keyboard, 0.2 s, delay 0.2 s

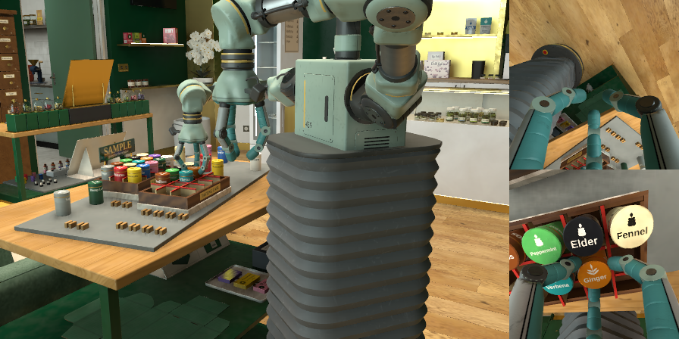R -196 364 1537, 0 100 0, 91 0 42, 39, tips 0 -27 147, 24 14 147, -24 14 146. L -29 179 890, 0 100 0, -60 0 -80, 26, tips 0 21 147, 18 -10 147, -18 -11 147. Base. Camera 470, 0 23 97, 100 0 0

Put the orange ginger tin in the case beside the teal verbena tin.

R> d1 r9 z10 thumb 0 -4 0 index 1 1 0 middle -3 1 0 L> x1
